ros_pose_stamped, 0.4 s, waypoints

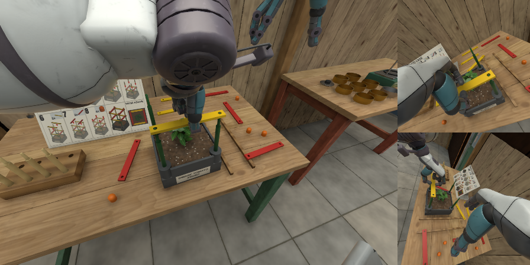R 523 -482 394, 0 -1 -100, 71 71 0, 119, tips 21 -14 152, 30 130 154, 6 130 154. L 520 -185 241, 1 -4 -100, -99 17 -2, 8, tips 24 -37 133, 27 -75 135, 9 -56 79. Base. Head -32 43. Camera 248 -44 492, 62 -39 -68, -53 -85 0
right_pose: {position: {x: 0.5231, y: -0.4817, z: 0.3935}, orientation: {x: 0.381, y: 0.924, z: -0.003, w: 0.001}}
right_gripper: {position: 0.1190}
right_thumb: {thumb_x: 0.0214, thumb_y: -0.0135, thumb_z: 0.1519}
right_index: {index_x: 0.0299, index_y: 0.1296, index_z: 0.1536}
right_middle: {middle_x: 0.0058, middle_y: 0.1303, middle_z: 0.1545}
left_pose: {position: {x: 0.5204, y: -0.1855, z: 0.2411}, orientation: {x: 0.645, y: -0.764, z: 0.019, w: 0.007}}
left_gripper: {position: 0.0083}
left_thumb: {thumb_x: 0.0243, thumb_y: -0.0367, thumb_z: 0.1334}
left_index: {index_x: 0.0270, index_y: -0.0752, index_z: 0.1354}
left_middle: {middle_x: 0.0086, middle_y: -0.0556, middle_z: 0.0789}
base: {forward: 0.0000, left: 0.0000, turn_left: 0.000}
head: {pan: -0.563, tilt: 0.754}

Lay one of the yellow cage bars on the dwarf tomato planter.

right_pose: {position: {x: 0.5232, y: -0.4816, z: 0.3937}, orientation: {x: 0.381, y: 0.924, z: -0.003, w: 0.001}}
right_thumb: {thumb_x: 0.0213, thumb_y: -0.0134, thumb_z: 0.1520}
right_index: {index_x: 0.0300, index_y: 0.1295, index_z: 0.1536}
right_middle: {middle_x: 0.0057, middle_y: 0.1302, middle_z: 0.1545}
left_pose: {position: {x: 0.5204, y: -0.1854, z: 0.2208}, orientation: {x: 0.645, y: -0.764, z: 0.019, w: 0.007}}
left_gripper: {position: 0.0000}
left_thumb: {thumb_x: 0.0251, thumb_y: -0.0473, thumb_z: 0.1292}
left_index: {index_x: 0.0286, index_y: -0.0654, index_z: 0.1306}
left_middle: {middle_x: 0.0086, middle_y: -0.0559, middle_z: 0.0790}
head: {pan: -0.561, tilt: 0.753}
